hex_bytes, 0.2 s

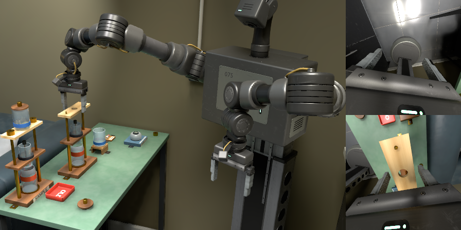R -388 571 1474, 0 100 0, -96 0 30, 76. L 196 620 1001, 0 100 0, -74 0 68, 110. Base. Camera 853, 1 37 93, 100 -3 0

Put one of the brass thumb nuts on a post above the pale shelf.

7E17F56E18008008004F7800800800800800800000800800800
